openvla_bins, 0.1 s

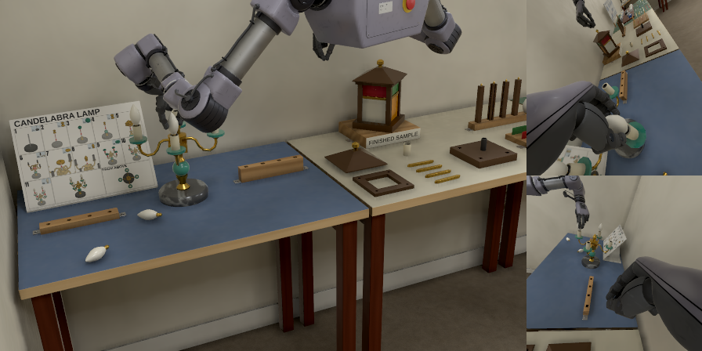R 208 -402 2037, 0 100 8, -100 0 1, 0, tips 15 41 124, 21 52 125, 5 49 125, -12 41 60, -27 39 55. L -262 -153 1739, 5 92 39, -66 32 -68, 30, tips 15 -24 124, 22 -69 125, 5 -68 125, -12 -43 56, -28 -40 51. Base. Camera 831, -5 -92 -40

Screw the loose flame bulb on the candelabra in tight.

128 128 128 128 128 128 0 128 128 128 128 128 128 128 128 128 128 128 128 128 128 128 129 128 128 127 92 111 98 128 128 128 128 128 128 128 128 128 128 128 128 128 128 128 128 128 128
